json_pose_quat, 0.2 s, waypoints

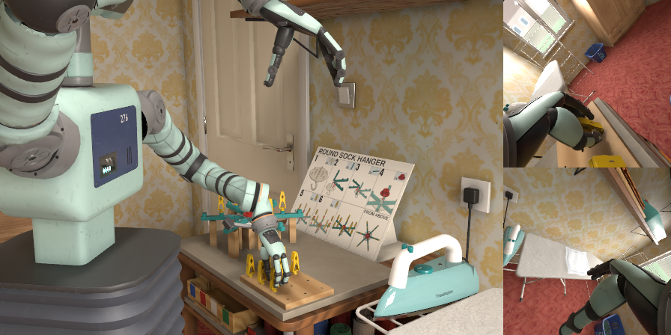R 453 -147 538, 0 0 -100, 100 0 0, 81, tips 13 -10 103, 18 89 104, 3 90 105. L 342 213 64, 0 0 -100, -69 73 0, 22, tips 12 -22 104, 18 -56 106, 3 -56 105. Base. Camera 534 -905 567, -20 96 -20, 98 20 -3
{"right": {"position": [0.453, -0.147, 0.538], "rotation": [0.000, -0.707, -0.708, 0.000], "gripper": 0.081, "thumb": [0.013, -0.010, 0.103], "index": [0.018, 0.089, 0.104], "middle": [0.003, 0.090, 0.105]}, "left": {"position": [0.342, 0.213, 0.064], "rotation": [0.001, 0.369, -0.929, -0.001], "gripper": 0.022, "thumb": [0.012, -0.022, 0.104], "index": [0.018, -0.056, 0.106], "middle": [0.003, -0.056, 0.105]}, "base": [0.000, 0.000, 0.000]}

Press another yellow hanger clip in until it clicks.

{"left": {"position": [0.343, 0.213, 0.063], "gripper": 0.011, "thumb": [0.012, -0.027, 0.104], "index": [0.018, -0.050, 0.106], "middle": [0.003, -0.052, 0.105]}}
